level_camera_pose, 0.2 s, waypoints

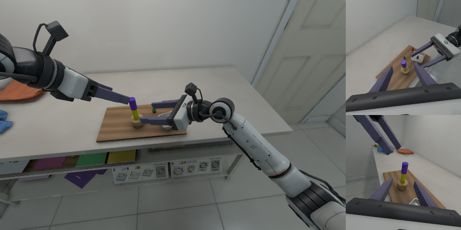R -86 361 377, -86 37 35, 39 1 92, 75. L -180 269 361, 40 72 57, 82 0 -58, 75. Camera 471, 0 70 71, 100 0 0
R479590344414537535539501592075 L455567340540572557582500442075

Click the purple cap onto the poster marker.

R489583340415538536538500592075 L450556333540572556582500442075
